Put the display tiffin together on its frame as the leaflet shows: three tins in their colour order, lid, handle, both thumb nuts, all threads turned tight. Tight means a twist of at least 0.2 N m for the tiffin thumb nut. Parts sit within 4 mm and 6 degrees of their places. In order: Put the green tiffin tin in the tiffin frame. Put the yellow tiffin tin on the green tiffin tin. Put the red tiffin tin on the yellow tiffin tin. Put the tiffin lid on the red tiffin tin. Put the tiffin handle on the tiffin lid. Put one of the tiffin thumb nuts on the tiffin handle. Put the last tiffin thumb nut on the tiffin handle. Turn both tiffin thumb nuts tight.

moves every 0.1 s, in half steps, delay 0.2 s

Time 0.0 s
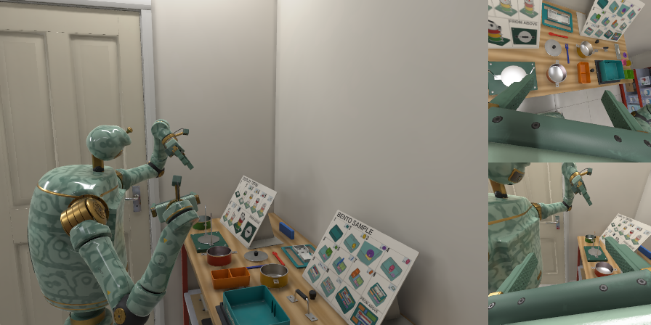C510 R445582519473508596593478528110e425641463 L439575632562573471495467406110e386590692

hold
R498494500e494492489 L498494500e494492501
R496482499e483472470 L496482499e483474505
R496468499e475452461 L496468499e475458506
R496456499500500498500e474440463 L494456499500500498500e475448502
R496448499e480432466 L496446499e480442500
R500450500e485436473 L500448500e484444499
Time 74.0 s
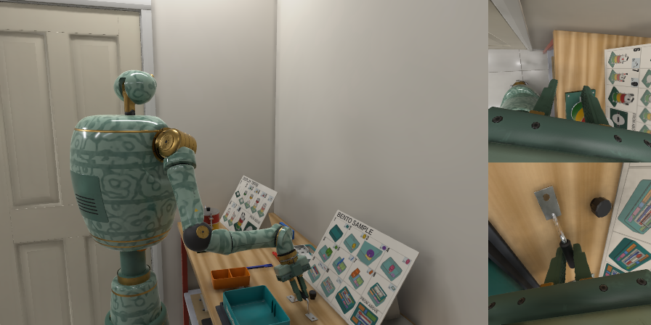C510 R549668520534591476589477540014e464606506 L410611695526591531596471504039e335601668

hold
R495472507500498500500e498494489
R487446518499492504500
R468444543496476511500
R449452566492460519500
R439460578492452523500
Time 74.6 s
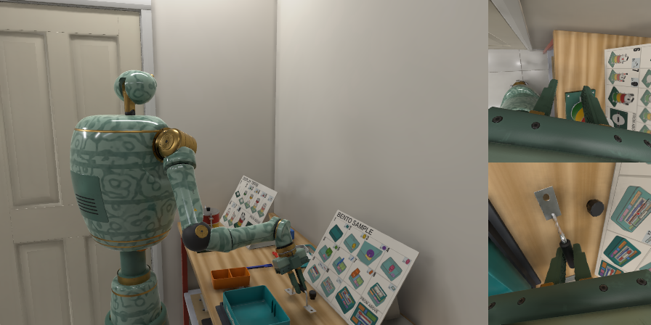C510 R545660525533592477586481548013e463605504 L410611695526591531596471504039e335601668

R438464584494450523500e510498500
R438466584496450522500
R438466584496450522500
R438466584496448520500
R438466584498448520500
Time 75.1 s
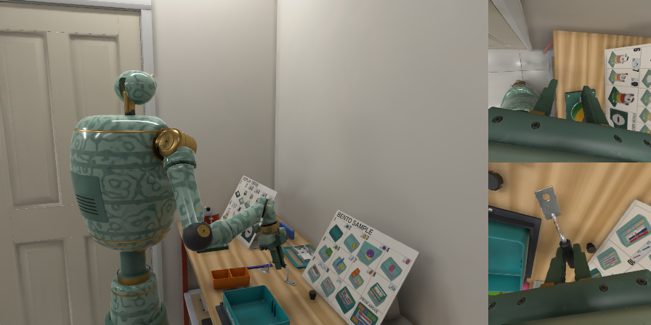C510 R528650547523596485557499582013e465605504 L410611695526591531596471504039e335601668

R436464584499448518500
R437464586501448516500
R437464586503448517500e568474517
R437464586503448517500e589458516
R436464584503448517500e586460530
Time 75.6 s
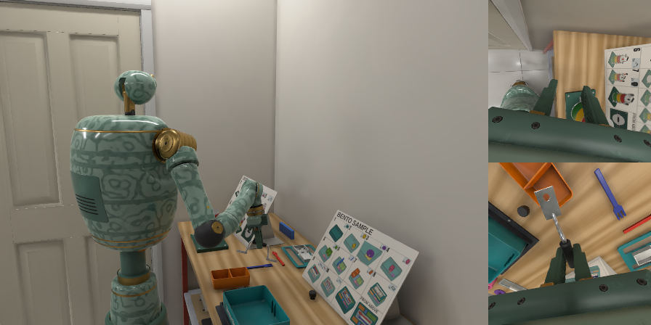C510 R511640571514599493511505599013e477603509 L410611695526591531596471504039e335601668

R436464584505448515500
R436462584508448514500e561480558
R436462584508448514500
R436462584510446512500e545488575
R436462584510446510500
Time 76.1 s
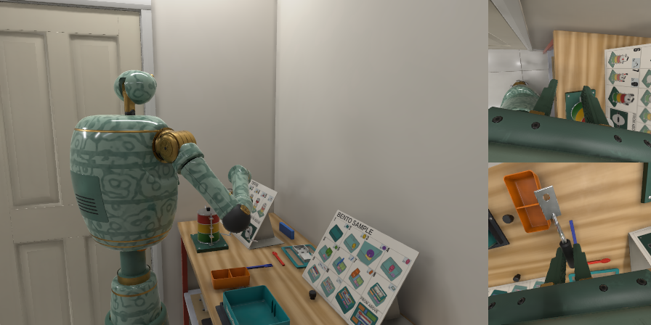C510 R494631593503600501463500593013e496596523 L410611695526591531596471505039e335601668

R436462584510448510500e525494586
R436462584512448510500
R436462584515448509500e506500589
R436462584515448507500e501498592
R438460584515448505500e489502594
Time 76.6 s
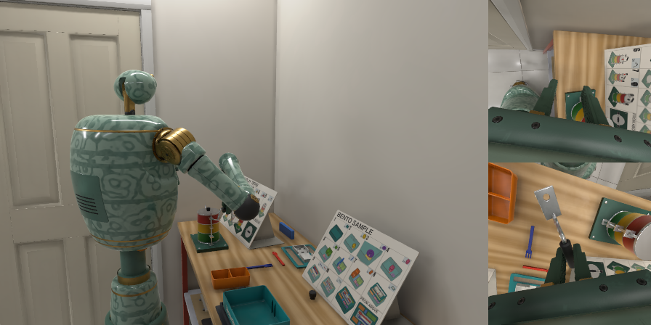C510 R477621616491599510424487564013e502594547 L410611695526591531596471505039e335601668

R438460584517448505500e481498590
R436462584519450506500e480494586
R438464584520450504500e466502585
R447476590522446502500e441520579
R458494594526446501500
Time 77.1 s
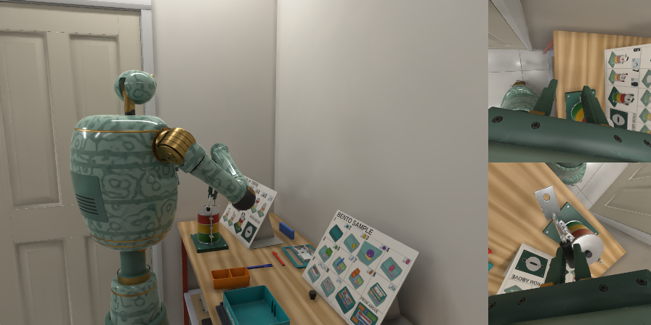C510 R462612637482597517405478523013e499593567 L410611695526591531596471505039e335601668

R478524587527450499500
R495546572523456498500
R502552545514474499500
R503544519
R501526504
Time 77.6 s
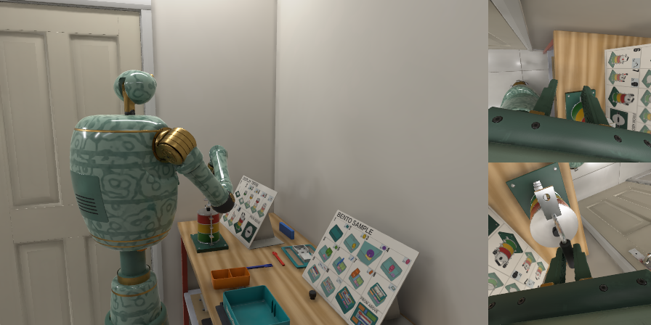C510 R455619660471593524406478473013e476603583 L410611696526591531596471505039e335601668

hold
hold
hold
R500502500
R498506502502498502500e488508500
R498510502
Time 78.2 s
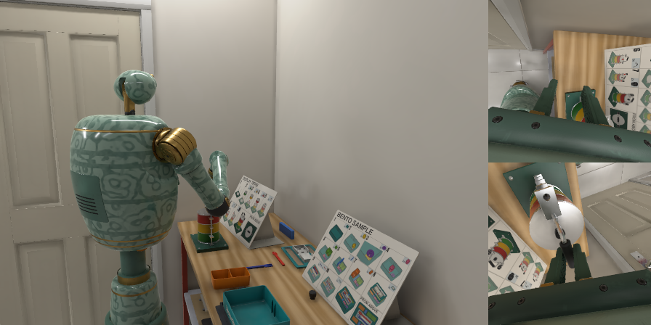C510 R455622660471592525406478473013e474604582 L410611695526591531596471504039e335601668

R500514500
R500514498
R500514498
R500514500
R500512500
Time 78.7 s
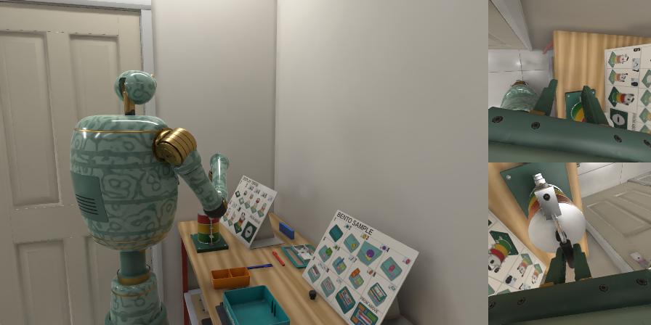C510 R455625660470592525407478472013e471606581 L410611695526591531596471504039e335601668

hold
R498504498
hold
hold
R498504500498500500519
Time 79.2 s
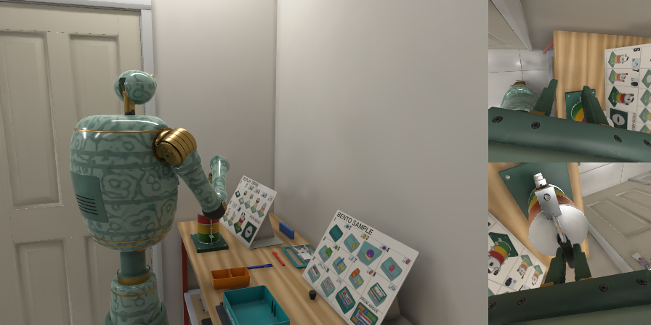C510 R455627660470592526407478472013e470607580 L410611695526591531596471504039e335601668

hold
hold
R500500498
R505486495
R512464490
R520454479498504500500
